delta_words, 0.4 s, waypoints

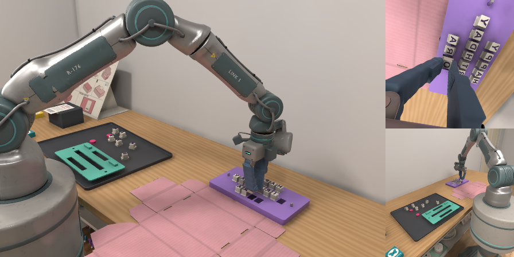R 200 549 896, 0 100 -1, 71 1 70, 16. Base. Camera 1371, 1 38 92, 100 -2 0

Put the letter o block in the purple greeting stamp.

R down 19 close 16
